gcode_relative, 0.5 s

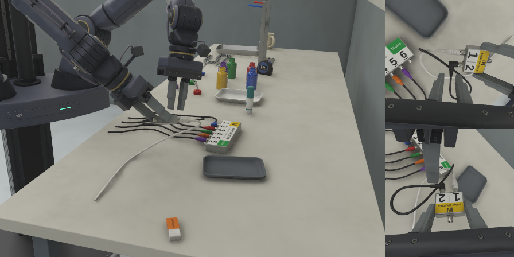R 580 175 129, 24 66 -71, 93 5 37, 54. L 546 245 137, 17 -23 -96, -4 -97 23, 20. Camera 1427 -300 483, -77 52 -37, 56 83 2

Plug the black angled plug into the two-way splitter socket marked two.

T1 G91 G1 X21.4 Y32.0 Z-14.5 A5.4 B6.9 C-9.0 S44.4
T2 G91 G1 X-36.1 Y44.1 Z32.9 A-0.1 B-0.1 C-0.4 S20.2
